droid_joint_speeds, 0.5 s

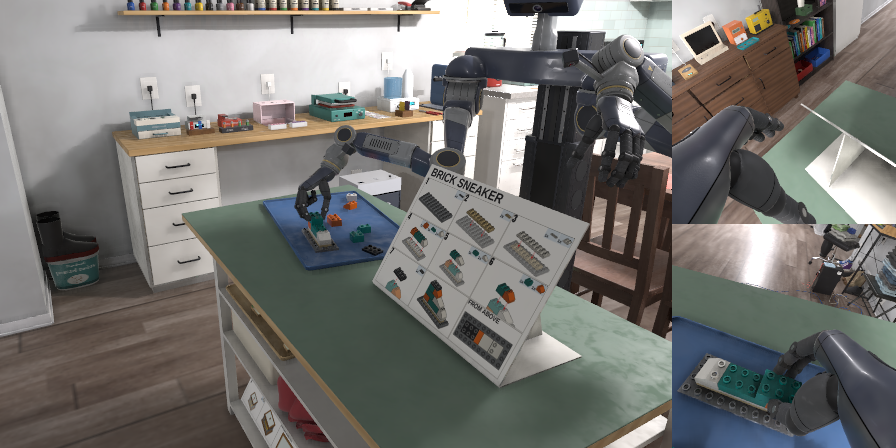R joints -28 60 84 95 -22 -80 -34, 557 -308 62, 15 31 -94, 92 -40 1, 25, tips 15 28 124, 24 68 125, 7 68 125, -10 42 56, -22 41 52. L joints 76 87 -49 117 61 -108 86, 439 369 316, 34 -17 -93, -56 -83 -5, 96, tips 15 12 123, 21 -106 124, 4 -106 125, -13 -107 122, -28 -104 102. Torso joints 530. Base. Camera 1365 814 569, -58 -73 -36, -79 62 -1

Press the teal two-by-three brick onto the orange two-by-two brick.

[0.01, 0.00, -0.01, -0.01, 0.00, 0.00, 0.00, 0.90, -0.004, -0.034, 0.021, 0.003, 0.022, 0.008, 0.003, 0.019, 0.010, -0.001, 0.002, 0.000, 0.000, 0.000, 0.000, -0.01, 0.00, 0.00, -0.01, 0.00, 0.00, 0.00, 0.00, 0.000, 0.000, 0.000, 0.000, 0.000, 0.000, 0.000, 0.000, 0.000, 0.000, 0.000, 0.000, 0.000, 0.000, 0.000, -0.001, 0.000, 0.000, 0.000]
